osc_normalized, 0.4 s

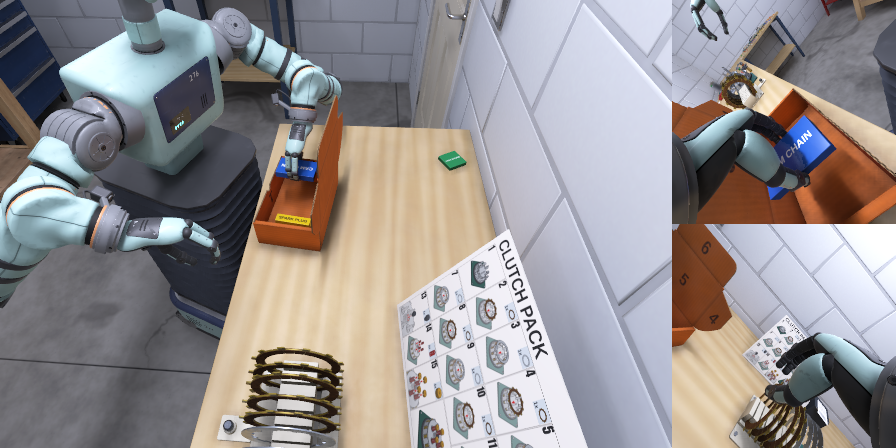R 421 -361 267, 33 17 -93, 83 42 37, 26, tips 13 20 104, 18 59 105, 4 59 105. L 369 18 117, 0 0 -100, -24 97 1, 51, tips 13 -5 105, 18 -68 105, 3 -69 106. Base. Camera 751 -576 745, -27 58 -77, 91 41 -1

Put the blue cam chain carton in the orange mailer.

[0.000, 0.000, 0.000, 0.000, 0.000, 0.000, 0.36, 0.000, 0.000, 0.000, 0.000, 0.000, 0.000, 0.000, 0.000, 0.000, 0.002, 0.002, -0.108, 0.000, 0.000, 0.000, 0.12, 0.000, 0.000, 0.000, 0.000, 0.000, 0.000, 0.006, -0.001, -0.003, 0.000, 0.000, 0.000]
